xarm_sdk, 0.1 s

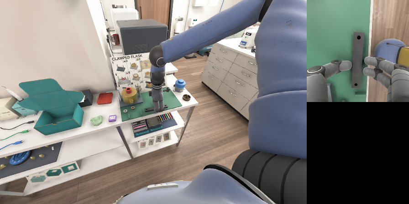R 594 -182 22, 0 0 -100, -100 3 0, 30, tips 0 -27 159, 15 25 160, -15 25 160. Camera 135 -28 560, 68 -19 -71, -28 -96 0
arm.set_servo_cartesian([593.7, -181.9, 22.2, -180.0, 0.2, -91.5])
arm.set_gripper_position(166)
arm.move_thumb(0.0, -26.9, 158.5)
arm.move_index(15.2, 25.4, 159.8)
arm.move_middle(-15.2, 25.2, 160.0)

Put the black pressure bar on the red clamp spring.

arm.set_servo_cartesian([592.8, -181.4, 20.2, -179.9, 0.2, -91.5])
arm.set_gripper_position(165)
arm.move_thumb(0.0, -26.8, 158.6)
arm.move_index(15.2, 25.7, 160.0)
arm.move_middle(-15.2, 25.5, 160.1)
